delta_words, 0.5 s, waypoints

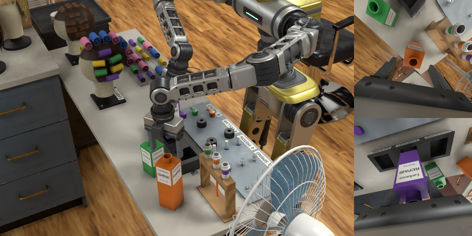R -104 1015 1547, -31 94 -14, 42 0 -91, 58. L -97 978 1252, 0 100 0, 86 0 -51, 84. Base. Camera 1979, -4 57 82, 100 7 0

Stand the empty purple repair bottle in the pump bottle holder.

R right 3 down 8 ccw 1 close 3 L right 0 B500500500
